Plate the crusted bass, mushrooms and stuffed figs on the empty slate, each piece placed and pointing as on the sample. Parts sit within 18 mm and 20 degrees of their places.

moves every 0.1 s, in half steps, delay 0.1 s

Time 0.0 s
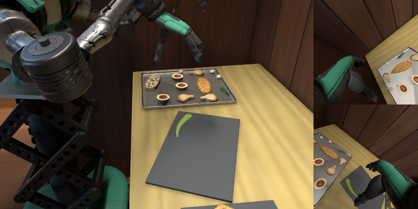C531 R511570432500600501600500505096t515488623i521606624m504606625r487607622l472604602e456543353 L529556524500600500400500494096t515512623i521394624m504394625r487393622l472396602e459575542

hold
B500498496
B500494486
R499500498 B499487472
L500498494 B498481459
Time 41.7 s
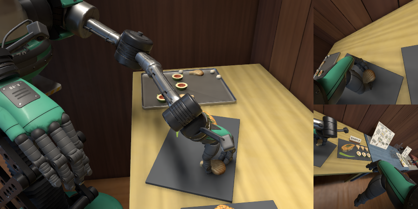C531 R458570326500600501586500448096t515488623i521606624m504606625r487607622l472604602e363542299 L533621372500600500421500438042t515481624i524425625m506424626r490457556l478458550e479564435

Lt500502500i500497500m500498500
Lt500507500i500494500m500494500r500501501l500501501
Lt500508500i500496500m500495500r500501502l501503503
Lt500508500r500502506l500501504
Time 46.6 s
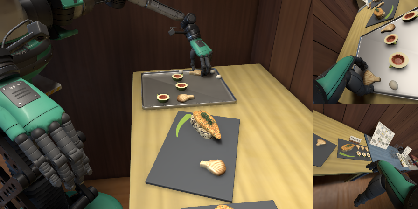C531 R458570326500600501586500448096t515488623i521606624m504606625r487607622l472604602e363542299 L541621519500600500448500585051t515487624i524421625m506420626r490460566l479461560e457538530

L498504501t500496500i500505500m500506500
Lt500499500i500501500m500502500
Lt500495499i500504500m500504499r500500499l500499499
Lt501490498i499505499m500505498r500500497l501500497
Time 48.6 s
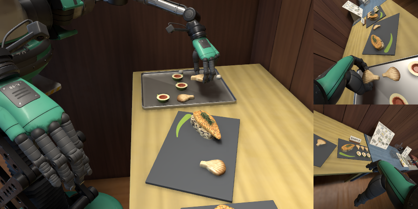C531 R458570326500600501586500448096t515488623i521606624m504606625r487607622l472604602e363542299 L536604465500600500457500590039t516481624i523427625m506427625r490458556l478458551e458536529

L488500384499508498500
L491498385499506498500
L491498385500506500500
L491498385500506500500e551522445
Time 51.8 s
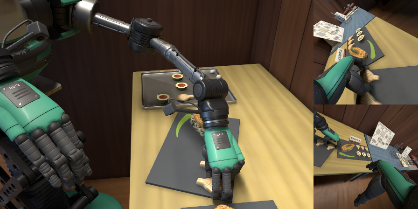C531 R458570326500600501586500448096t515488623i521606624m504606625r487607622l472604602e363542299 L528621356500600500483500599043t516483624i524425625m506425626r490457555l478458551e487560453

Lt500505500i500495500m500494500r500501502l500501501
Li500495500
Lr500501505l500501504
Lr500501504l500501503
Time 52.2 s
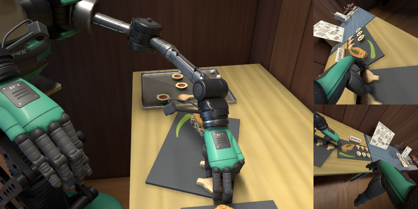C531 R458570326500600501586500448096t515488623i521606624m504606625r487607622l472604602e363542299 L528621356500600500483500599053t515488624i524419625m506419626r490459558l478459552e487560453

L500488500r500501507l501501506
L500466500l501501504
L499444513500504500500r500500504l501501504
L496432538500508500500l500500502
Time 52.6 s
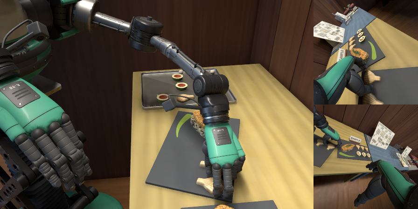C531 R458570326500600501586500448096t515488623i521606624m504606625r487607622l472604602e363542299 L528615357500600500484500599054t516488624i524419625m506419626r490460565l479461558e489557455

L493444569500512500500t499501500i500498500m500498499l500500501
L493468595500514500500e508486596
L493490611501518502500m500499500e501492603
L491500616501520502500e493496602
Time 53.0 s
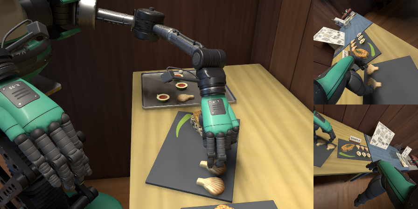C531 R458570326500600501586500448096t515488623i521606624m504606625r487607622l472604602e363542299 L527607371501600500492500600056t515489624i524417625m506417625r490459566l479461559e490555468

L491502616501520502500e486498598
L492502615501518502500e479494593
L492502615501518502500
L491502616501520502500
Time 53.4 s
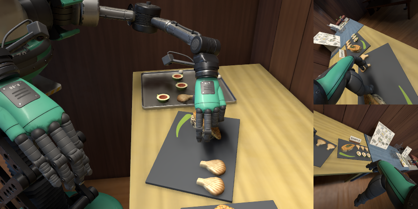C531 R458570326500600501586500449096t515488623i521606624m504606625r487607622l472604602e363542299 L525607394501600500505500600057t515489624i524417625m506417625r490459566l479461559e487554488

L491502616501520504500
L492502615501518504500
L492502615501518502500
L492502615501520502500
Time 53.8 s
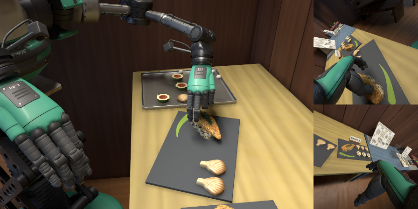C531 R458570326500600501586500448096t515488623i521606624m504606625r487607622l472604602e363542299 L523607418501600500518500598057t515489624i524417625m506417625r490459566l479461559e480551505

L492502615501520502500
L493504617501518502500
L491510618501518502500
L492514615501520502500
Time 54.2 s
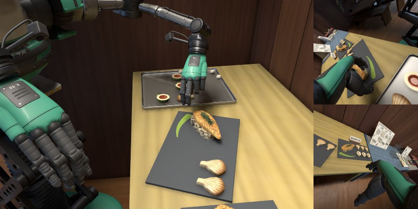C531 R458570326500600501586500448096t515488623i521606624m504606625r487607622l472604602e363542299 L521608445500600500533500594057t515489624i524417625m506417625r490459566l479461559e470545519

L494516604500518500500
L494516587500514500500
L496518560501508502500
L499518529501504502500
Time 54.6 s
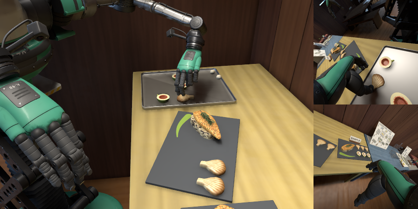C531 R458570326500600501586500448096t515488623i521606624m504606625r487607622l472604602e363542299 L519611462500600499542500591057t515489624i524417625m506417625r490459566l479461559e465541524

L499516507
hold
hold
L500500500
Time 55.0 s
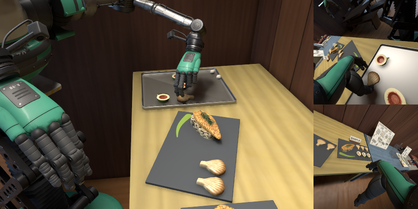C531 R458570326500600501586500448096t515488623i521606624m504606625r487607622l472604602e363542299 L519613463500600500543500590057t515489624i524417625m506417625r490459566l479461559e465541524

hold
L500510500
L501530497
L501544497t500494500i500506500m500506500
L499542498t500489500i500512500m500511500
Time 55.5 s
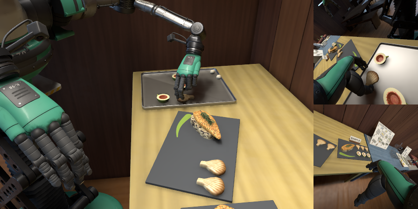C531 R458570326500600501586500448096t515488623i521606624m504606625r487607622l472604602e363542299 L519617463500600500543500590056t515489624i524417625m506417625r490459566l479461559e465542523

L500526500t500496500i500502500m500501500
L498512501t501492499i499503500m500503499r500500498l500500498
Lt501489498i499505499m500504498r500500497l501500497
Lm500505499
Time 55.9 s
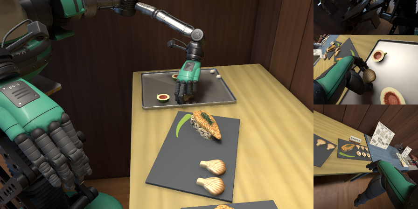C531 R458570326500600501586500448096t515488623i521606624m504606625r487607622l472604602e363542299 L519622463500600500543500590041t515480624i523424625m506424625r490459564l479461558e466544522

Lt501490498i500506499m500505499r500500497l501499497
L500490500r500500497
L500466500i499506499m500505499l500500498
L501434493500494500500r500500497l500500498
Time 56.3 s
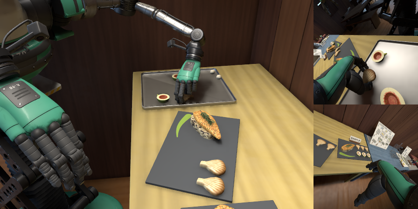C531 R458570326500600501586500448096t515488623i521606624m504606625r487607622l472604602e363542299 L519619463500600500543500590039t515479624i524425625m506425625r491459561l479460554e466543523

L502410484500484500500
L506420467500468500500t500491499r499499497l500499498
L512452450500448500500
L515482436500436500500
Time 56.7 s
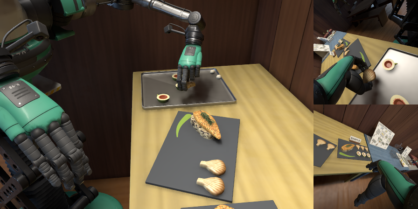C531 R458570326500600501586500448096t515488623i521606624m504606625r487607622l472604602e363542299 L520605458500600500528500596039t515479624i523425625m506426625r490459558l479459552e463539525

L516496431500432500500t500490498r500499499l500499499
L514500432500432500500
L514500432500432500500
L514500432499432498500i500506499m500505499r500499499
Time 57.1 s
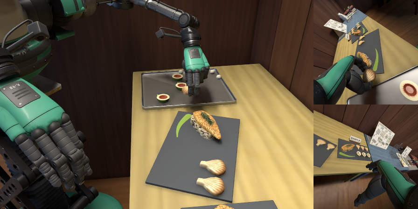C531 R458570326500600501586500448096t515488623i521606624m504606625r487607622l472604602e363542299 L524604443499600501474499597039t515479624i523425625m506425625r490458557l478458551e464539525

L513500430499432498500
L515500429499432498500e530522473
L515498429499430498500
L515498429501430497500
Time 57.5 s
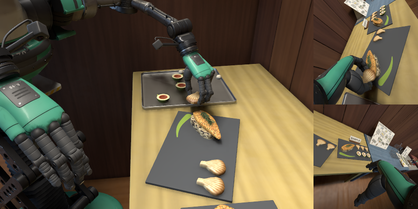C531 R458570326500600500586500448096t515488623i521606624m504606625r487607622l472604602e363542299 L527604429499600500432499573038t514479624i524425625m506426625r490457556l478458551e470544519

L515500429501432497500
L517498431500432496500
L517500431501430497500
L516502431501430497500e551538396
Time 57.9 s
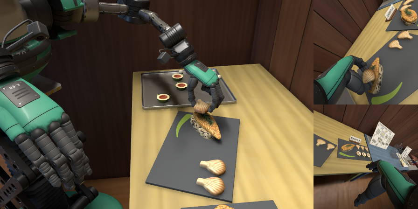C531 R458570326500600500586500448096t515488623i521606624m504606625r487607622l472604602e363542299 L530604417499600499408500538038t514479624i524425625m506426625r490457556l478458551e477551509

L516502431502430499500
L516502431502432499500
L513504430502432499500
L513508430504432499500
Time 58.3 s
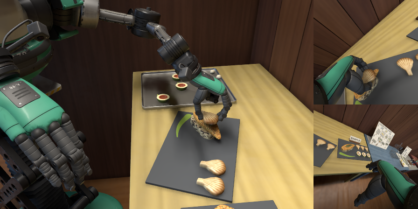C531 R458570326500600500586500448096t515488623i521606624m504606625r487607622l472604602e363542299 L534605401499600499401499484038t514479624i524425625m506426625r490457556l478458551e488560481

L513514430504430499500
L511518437502436499500
L510518449501448497500
L506518465501466497500
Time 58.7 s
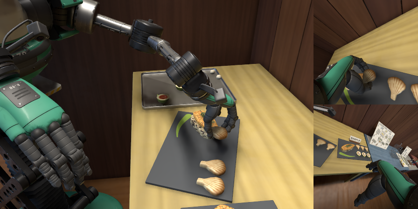C531 R458570326500600501586500448096t515488623i521606624m504606625r487607622l472604602e363542299 L537608388499600499418499443038t514479624i524425625m506426625r490457556l478458551e487562454

L502518484502484499500e491496463
L501514497
L501508502
hold
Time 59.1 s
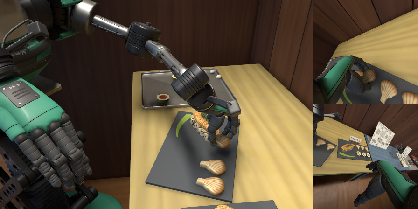C531 R458570326500600501586500448096t515488623i521606624m504606625r487607622l472604602e363542299 L537611386500600500422500438038t514479624i524425625m506426625r490457556l478458551e486562449

hold
hold
L496518501
L494536500
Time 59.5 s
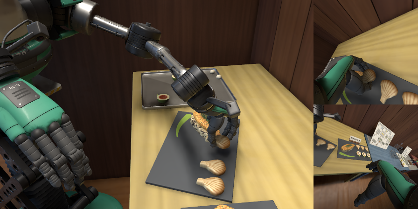C531 R458570326500600501586500448096t515488623i521606624m504606625r487607622l472604602e363542299 L537612386500600500422500438038t514479624i524425625m506426625r490457556l478458551e486562450

L496540500
L497532499t501493499i499504500m500503499
L500524500t500497500i500501500m500501500
L500518500t500501500i500499500m500499500
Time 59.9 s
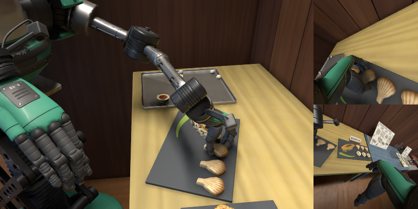C531 R458570326500600501586500448096t515488623i521606624m504606625r487607622l472604602e363542299 L537620386500600500422500438039t515479624i524425625m506425625r490457556l478458551e484566449

L500510500t500501500i500499500m500499500
L498504501t500502500i500498500m500498500
Lt500502500i500498500m500498500
Lt500506500i500495500m500495500r500501501l500501501
Lt500507500r500503503l500500503
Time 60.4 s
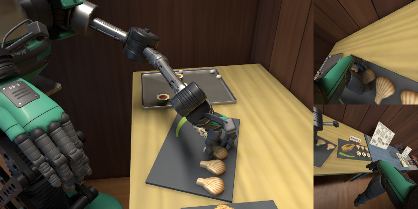C531 R458570326500600501586500448096t515488623i521606624m504606625r487607622l472604602e363542299 L537621386500600500422500438044t514482624i524422625m506423625r490457556l478458551e484566449

Lt501508500i500498500r500502506l500501503
Lt501506500l501502506
L500486500r500500503
L500464500t500500501r500500502l500500503
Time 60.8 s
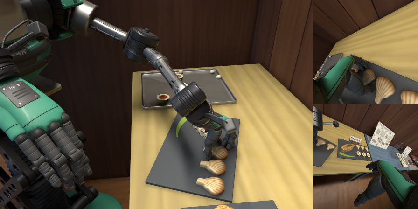C531 R458570326500600501586500448096t515488623i521606624m504606625r487607622l472604602e363542299 L536621386500600500422500438056t515490624i524419625m506419625r490460562l479461557e484566449

L497440510500504500500t500498500r500500502l500500502
L496424527500510500500t500498500i500498500m500498500r500500502
L493436557500518500500r500500502e522478582
L487464585500526500500r500500502e517486616
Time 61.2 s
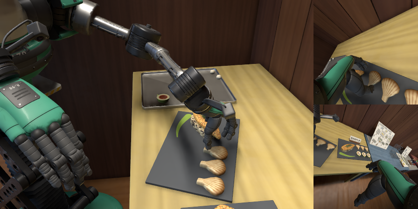C531 R458570326500600501586500448096t515488623i521606624m504606625r487607622l472604602e363542299 L536608389500600500419500442056t515489624i524418625m506418625r490460564l479461559e488562458

L482490604501532502500e506492638
L481498609501534502500
L481500609501534502500
L481500609501534502500
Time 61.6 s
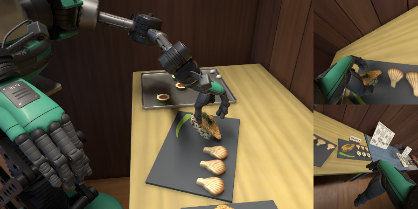C531 R458570326500600501586500449096t515488623i521606624m504606625r487607622l472604602e363542299 L532606410501600500408501461057t515489624i524417625m506417625r490460566l479461559e486560487

L481502609501536502500
L483500608499534503500
L483500608499534503500
L481500609500534500500
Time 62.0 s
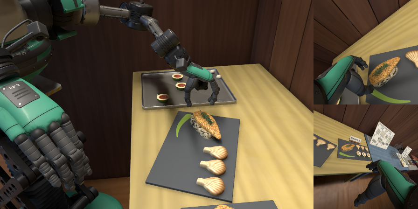C531 R458570326500600501586500448096t515488623i521606624m504606625r487607622l472604602e363542299 L529606429500600500402500482057t515489624i524417625m506417625r490460566l479461559e478554507

L481500609500534500500
L481502609501534502500
L483502608499534503500
L483504608498534501500
